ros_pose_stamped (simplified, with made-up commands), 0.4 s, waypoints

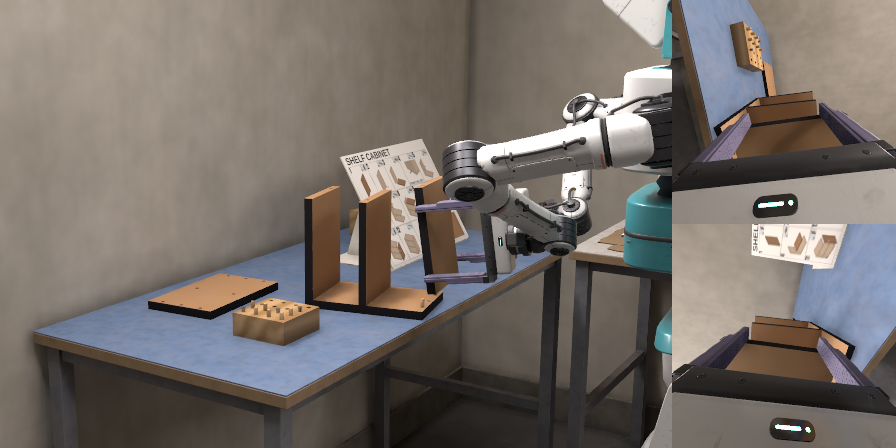R 536 -105 163, 98 10 -15, -15 -1 -99, 128. L 514 78 163, 98 13 -15, 15 1 99, 128. Base. Camera -251 1821 605, 48 -86 -21, -87 -49 0
right_pose: {position: {x: 0.5361, y: -0.1045, z: 0.1630}, orientation: {x: -0.561, y: 0.510, z: -0.437, w: 0.483}}
right_gripper: {position: 0.1277}
left_pose: {position: {x: 0.5137, y: 0.0780, z: 0.1631}, orientation: {x: 0.501, y: 0.568, z: 0.493, w: 0.428}}
left_gripper: {position: 0.1280}
base: {forward: 0.0000, left: 0.0000, turn_left: 0.000}

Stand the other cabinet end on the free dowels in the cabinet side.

right_pose: {position: {x: 0.5490, y: -0.0905, z: 0.1610}, orientation: {x: -0.543, y: 0.453, z: -0.457, w: 0.540}}
left_pose: {position: {x: 0.5289, y: 0.0590, z: 0.1611}, orientation: {x: 0.475, y: 0.524, z: 0.527, w: 0.471}}
left_gripper: {position: 0.1279}
base: {forward: 0.0001, left: -0.0001, turn_left: 0.000}
